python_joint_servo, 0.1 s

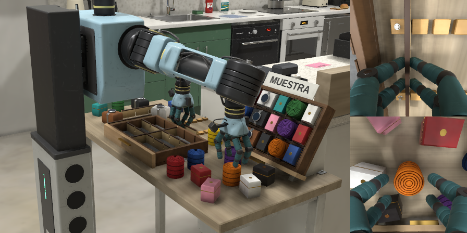R joints 64 79 -89 132 -111 75 146, 331 -274 87, 0 0 -100, 0 100 0, 55, tips 19 -36 131, 19 35 131, -19 35 131, -19 -35 131. L joints 74 43 -101 95 -104 69 55, 463 187 30, 0 0 -100, 100 0 0, 1, tips 19 7 131, 19 -10 131, -19 -10 131, -19 7 131. Torso joints 703. Base. Camera -554 -1282 662, 53 79 -32, 83 -55 1
right.servo_j([1.119, 1.375, -1.561, 2.301, -1.934, 1.312, 2.545])
right.gripper.move(0.055)
right.move_thumb(0.019, -0.036, 0.131)
right.move_index(0.019, 0.035, 0.131)
right.move_middle(-0.019, 0.035, 0.131)
right.move_ring(-0.019, -0.035, 0.131)
left.servo_j([1.292, 0.756, -1.767, 1.656, -1.823, 1.208, 0.967])
left.gripper.move(0.001)
left.move_thumb(0.019, 0.007, 0.131)
left.move_index(0.019, -0.010, 0.131)
left.move_middle(-0.019, -0.010, 0.131)
left.move_ring(-0.019, 0.007, 0.131)
torso.move(0.703)
base.move(0.000, 0.000, 0.000)

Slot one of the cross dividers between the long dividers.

right.move_index(0.019, 0.036, 0.131)
right.move_middle(-0.019, 0.036, 0.131)
right.move_ring(-0.019, -0.036, 0.131)
left.servo_j([1.296, 0.758, -1.766, 1.661, -1.821, 1.212, 0.968])
left.gripper.move(0.000)
left.move_thumb(0.019, -0.021, 0.112)
left.move_index(0.019, 0.030, 0.101)
left.move_middle(-0.019, 0.029, 0.101)
left.move_ring(-0.019, -0.029, 0.101)
